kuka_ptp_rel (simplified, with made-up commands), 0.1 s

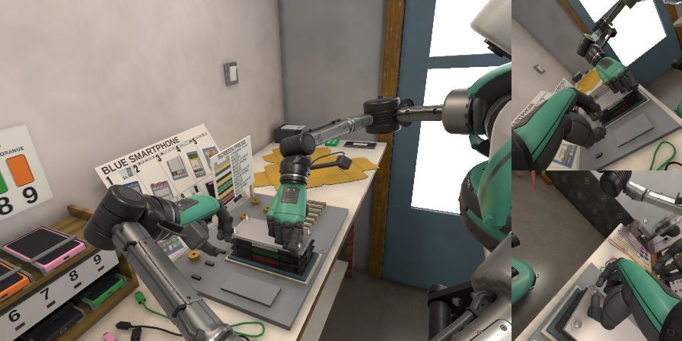R joints 86 29 -86 101 102 -57 -35, 408 72 88, 0 3 -100, -18 98 3, 6, tips 17 31 107, 18 62 108, 6 43 73, -10 40 65, -22 40 59. L joints 54 47 -28 84 112 -90 -64, 505 201 166, 0 -35 -94, 1 94 -35, 17, tips 15 -31 125, 23 -63 125, 6 -63 125, -10 -41 66, -21 -39 59. Torso joints 256. Base. Camera 198 558 494, 47 -79 -38, -87 -48 -9

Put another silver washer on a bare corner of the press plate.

R: PTP_REL {A1 0.54, A2 0.07, A3 0.44, A4 0.38, A5 0.29, A6 -0.51, A7 0.55}
R: GRIP(8.1)
R: SET_thumb({thumb_x 1.0, thumb_y -2.1, thumb_z 0.0})
R: SET_index({index_x 0.5, index_y 2.1, index_z -0.7})
L: PTP_REL {A1 -0.03, A2 0.03, A3 0.02, A4 0.05, A5 0.02, A6 0.01, A7 0.01}
L: GRIP(17.1)
